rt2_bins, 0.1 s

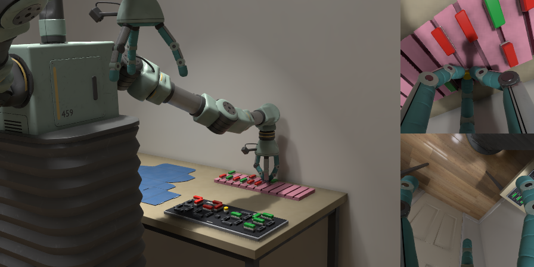R 382 -65 507, 0 0 -100, 0 100 0, 142, tips 0 -82 147, 71 41 147, -71 41 147. L 211 780 29, 0 -1 -100, -100 9 0, 7, tips 0 12 145, 11 -6 146, -9 -5 146. Base. Camera 1074 -831 590, -57 79 -21, 81 58 -3

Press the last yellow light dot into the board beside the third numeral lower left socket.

0 128 128 128 128 128 128 0 128 128 128 128 128 128 128 128 128 128 128 127 128 128 128 173 128 127 126 127 129 126 129 128 126 128 128 128
